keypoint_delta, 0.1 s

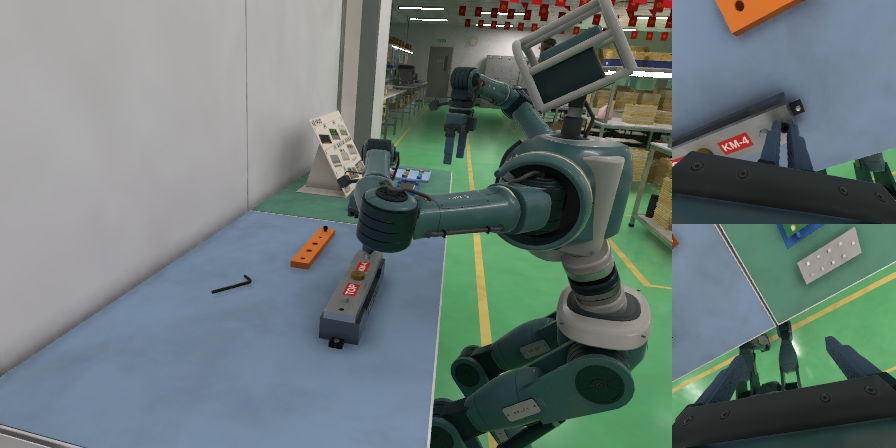R 344 231 1288, 0 100 0, 50 0 87, 110. L 98 384 967, 0 100 0, 77 0 64, 10. Base. Camera 458, 2 33 94, 100 -5 0

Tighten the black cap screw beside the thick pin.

R500500500 L500500500514500493484500507 B500500500
